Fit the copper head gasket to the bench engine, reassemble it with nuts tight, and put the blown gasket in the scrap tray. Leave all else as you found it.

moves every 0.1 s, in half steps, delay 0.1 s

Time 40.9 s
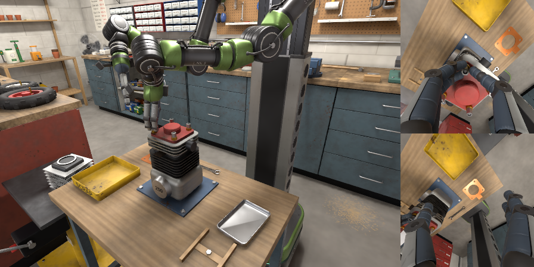C525 R431554458500600500472500596126t500425646i512574647m488574647e494535514 L461568419488599499498501600006t500512646i512492647m488487647e548513437

L499496503508352492500t500491496i500505497m500508497
L498496501508352494500t500486494i500508495m500511495
L499496498509352496500t500487494i500509495
L501496497510352498500m500507497
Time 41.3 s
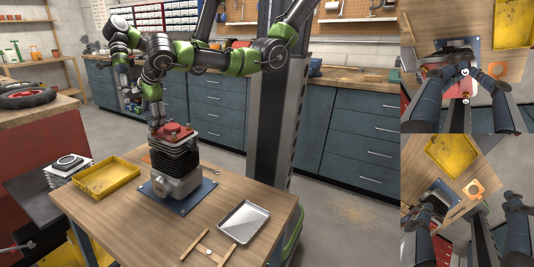C525 R431554458500600500472500596126t500425646i512574647m488574647e494535514 L461568419497600495425501566001t500509645i512494646m488490646e556521442

L503496497509360501500
L504494498505398502500
L504494500503442503500
hold
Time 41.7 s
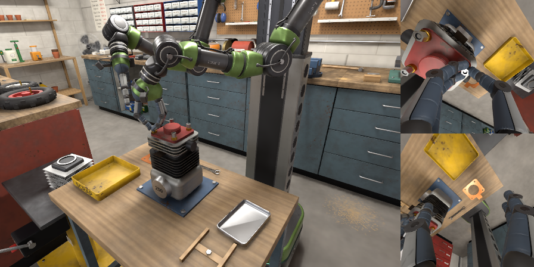C525 R431554458500600500472500596126t500425646i512574647m488574647e494535514 L460568418501600500400501496000t500509644i512494645m488490645e559525447

hold
hold
hold
L503496503498504501500t500494498i500504499m500504499
L503498503497508499500t500501500i500501500m500501500
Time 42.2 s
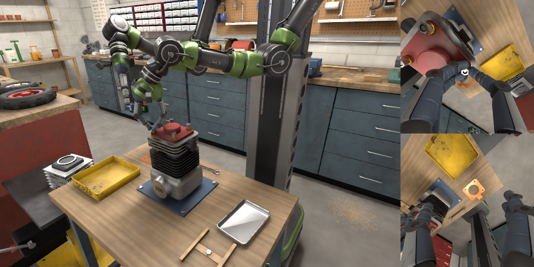C525 R431554458500600500472500596126t500425646i512574647m488574647e494535514 L460568418500600500401500486000t500509644i512494645m488490645e560525447

L503498503497520499500t500502500i500499500m500499500
L504498505497536499500t500503500i500497500m500497500
L504498505496570500500t500503500i500496500m500496500
L503498507492602501500t500505500i500491500m500493500
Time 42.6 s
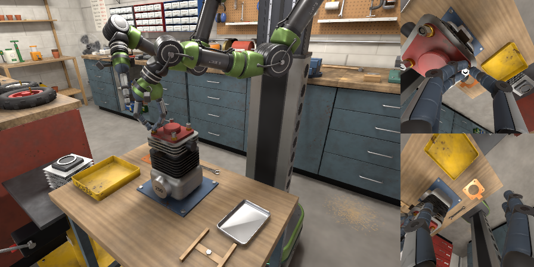C525 R431554458500600500472500596126t500425646i512574647m488574647e494535514 L461568418500600499400500494004t500512645i512492646m488489646e560525447

L503498507491626504500t500505500i500490500m500495500
L504498505492636506500i500491500m500497500
L505498502492638508500i500496500
L507498501495640509500i500500501m500500501
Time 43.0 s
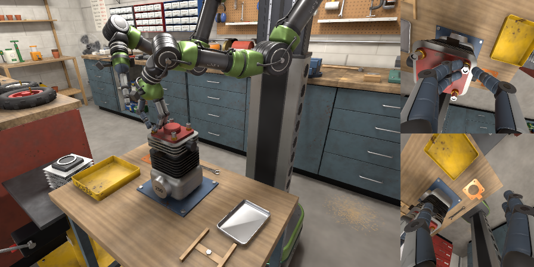C525 R431554458500600500472500596126t500425646i512574647m488574647e494535514 L461568419498600495415501553017t500517645i512482646m488483646e558523443

L507496501496640510500
L507496501498634510500t500501500i500501500
L507496501499596507500
L505496502502554504500
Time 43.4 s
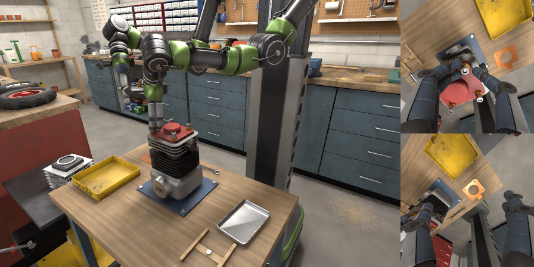C525 R431554458500600500472500596126t500425646i512574647m488574647e494535514 L461568419489599497477501597019t500518645i512482647m488483647e551516438

hold
hold
hold
hold
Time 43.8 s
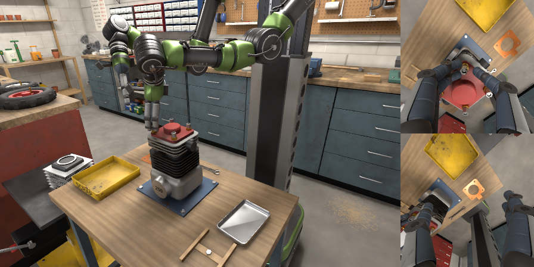C525 R431554458500600500472500596126t500425646i512574647m488574647e494535514 L462568420487599500501500600019t500519645i512482646m488483647e548513437

L505500496499542503500t500496500i500505500m500506499
L505500496500576506500m500506499
L505498496500576506500m500505500
Lt500496500i500505500m500504500
